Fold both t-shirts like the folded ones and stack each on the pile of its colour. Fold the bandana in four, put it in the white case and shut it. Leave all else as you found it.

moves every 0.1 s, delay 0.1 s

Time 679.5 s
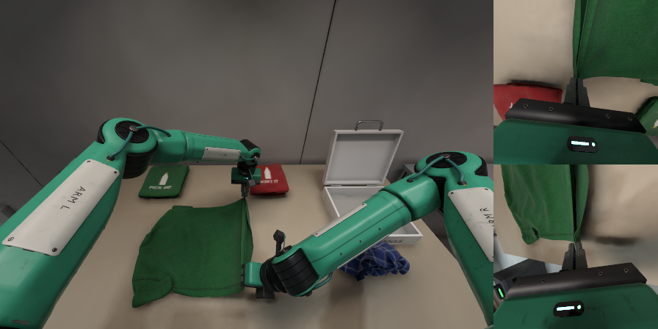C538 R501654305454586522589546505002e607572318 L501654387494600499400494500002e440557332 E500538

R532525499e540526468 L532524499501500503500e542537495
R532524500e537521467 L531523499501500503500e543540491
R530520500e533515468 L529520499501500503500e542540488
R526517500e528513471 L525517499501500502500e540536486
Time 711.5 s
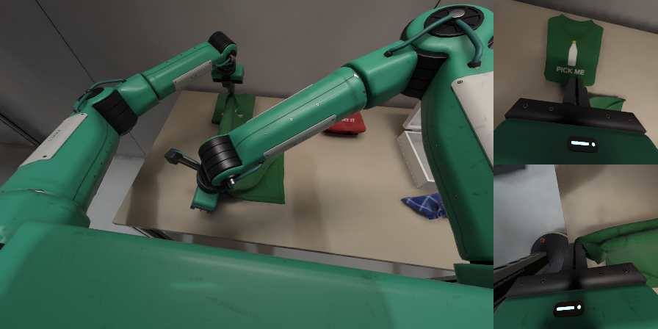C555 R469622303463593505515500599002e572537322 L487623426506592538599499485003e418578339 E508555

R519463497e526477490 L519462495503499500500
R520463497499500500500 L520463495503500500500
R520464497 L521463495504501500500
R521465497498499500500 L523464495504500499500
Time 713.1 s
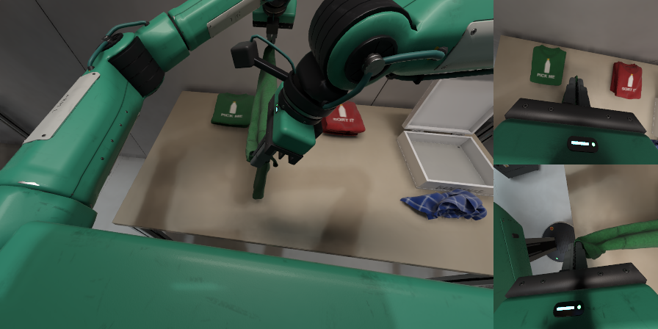C555 R505573299461592499513506599002e618518298 L522573419507585552599501486003e442553343 E508555

hold
L499499499
R499499498
hold
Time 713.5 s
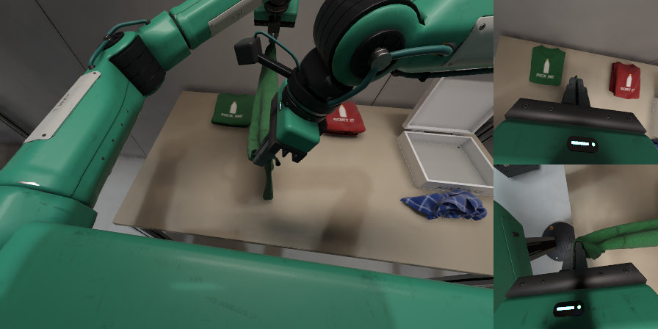C555 R505573299462592499513506599002e619518297 L523573419507585552599500486003e443552343 E508555

R498499498
L498499498
hold
hold
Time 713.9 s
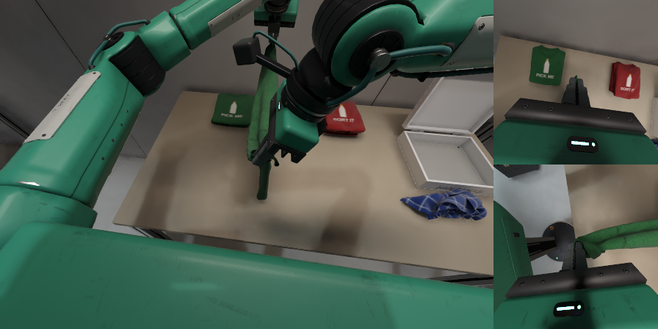C555 R505573299462592499513506599002e618518298 L523573419507585552599500486003e442552343 E508555

hold
hold
hold
B500498500
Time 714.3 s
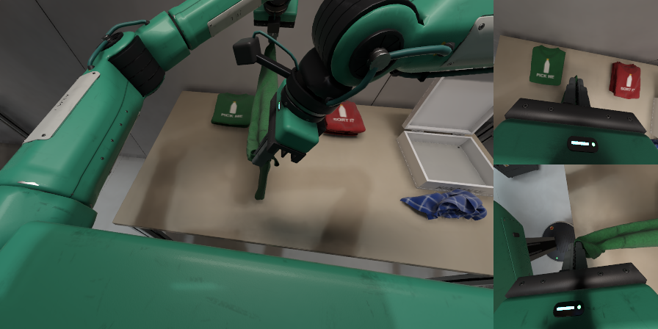C555 R505573299462592499513506599002e618518297 L523573419507585552599500486003e442552343 E508555

B500488500
L500499499 B500473500
B500458501
B500448500
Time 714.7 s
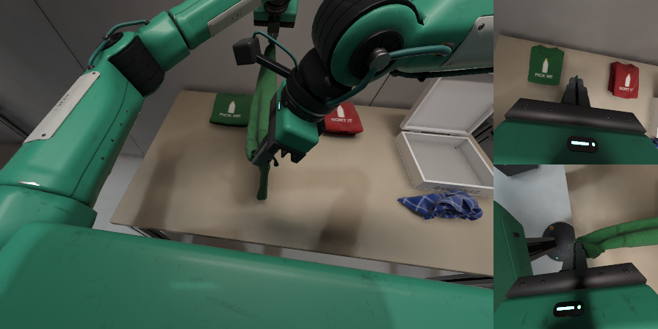C555 R505573299462593499513506599002e621518297 L523573419508585552599499486003e445552343 E508555

B500443500
B500445500
B500453500
B500465500
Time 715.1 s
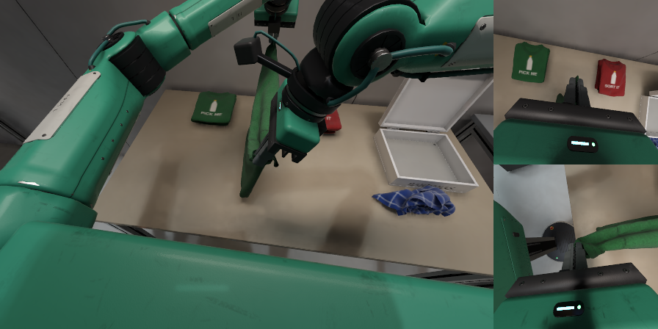C555 R505573299461592499513506599002e617518298 L522573419507585553599501486003e441552344 E508555

B500480500
hold
hold
hold
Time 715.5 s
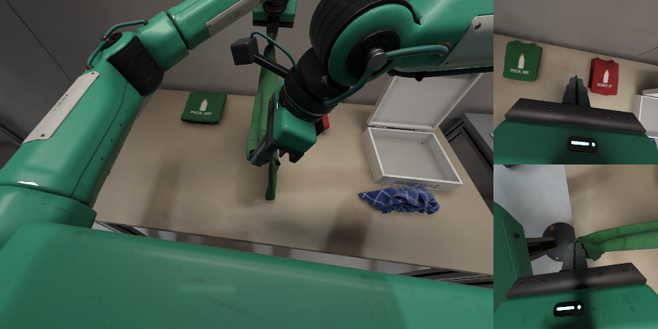C555 R504573299461592499513506599002e616518298 L522573420507585552599501486003e440553344 E508555

hold
R503499498
hold
hold
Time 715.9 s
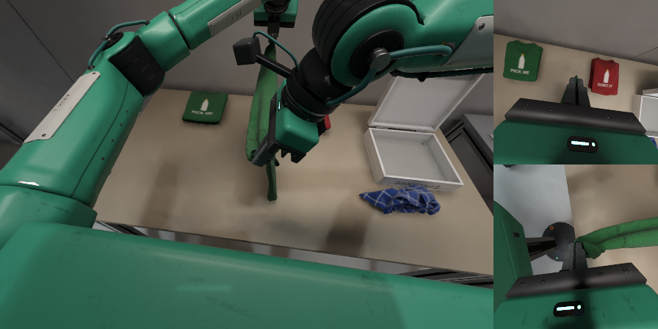C555 R505573299462592499513506599002e618518297 L523573419507585552599500486003e442553343 E508555

hold
hold
hold
hold
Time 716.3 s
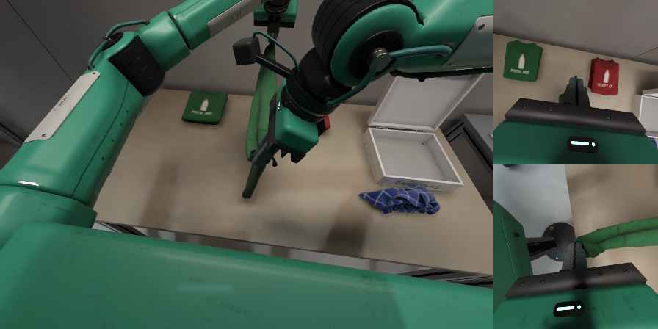C555 R505573299462592499513506599002e618518297 L523573419507585552599500486003e442552343 E508555

L500499498
hold
hold
hold
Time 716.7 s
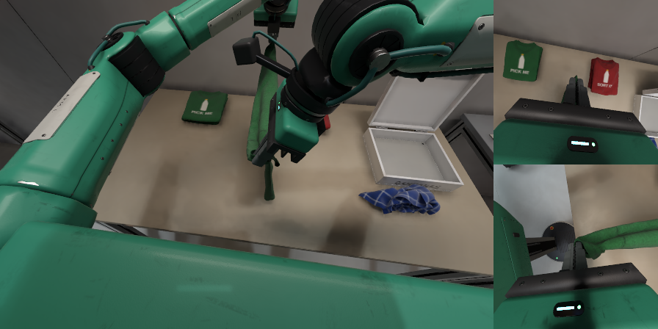C555 R505573299462592499513506599002e618518298 L523573419507585552599500486003e442553343 E508555

hold
hold
hold
hold
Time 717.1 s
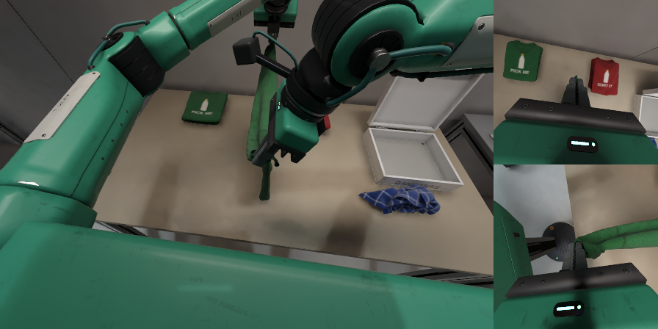C555 R505573299462592499513506599002e618518297 L523573419507585552599500486003e442553343 E508555

hold
hold
hold
hold
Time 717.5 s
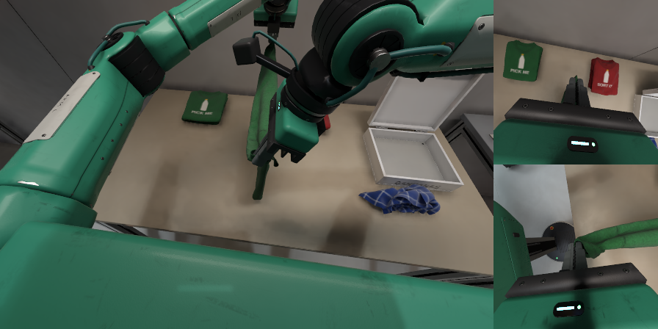C555 R505573299462592499513506599002e618518297 L523573419507585552599500486003e442553343 E508555

hold
hold
hold
hold
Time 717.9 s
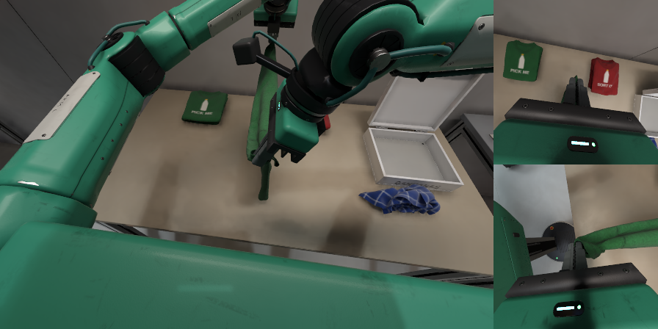C555 R505573299462592499513506599002e618518297 L523573419507585552599500486003e442553343 E508555

hold
hold
hold
hold
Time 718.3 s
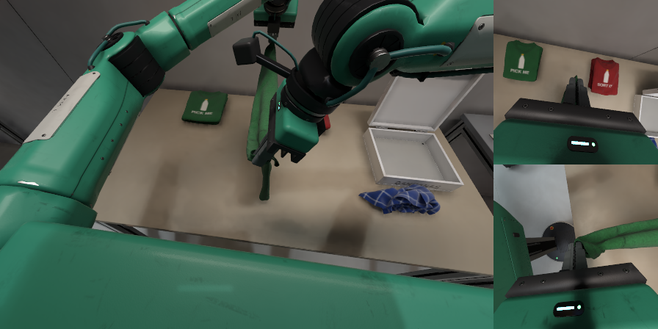C555 R505573299462592499513506599002e618518297 L523573419507585552599500486003e442553343 E508555

hold
hold
hold
hold
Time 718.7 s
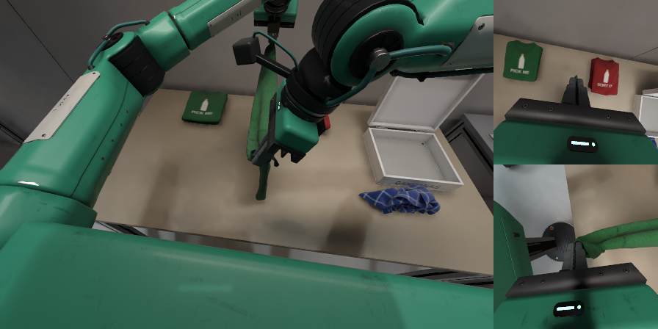C555 R505573299462592499513506599002e618518297 L523573419507585552599500486003e442553343 E508555

hold
hold
hold
hold
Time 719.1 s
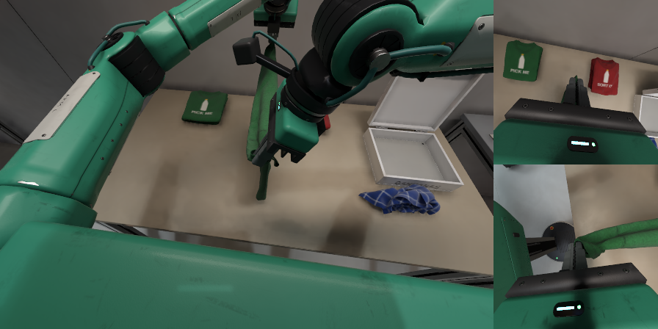C555 R505573299462592499513506599002e618518297 L523573419507585552599500486003e442553343 E508555

hold
hold
hold
hold
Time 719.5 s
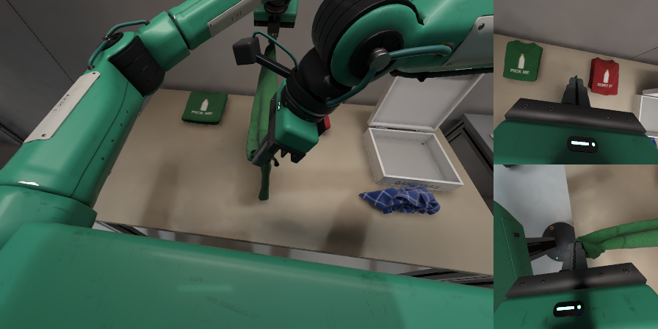C555 R505573299462592499513506599002e618518297 L523573419507585552599500486003e442553343 E508555

hold
hold
hold
hold
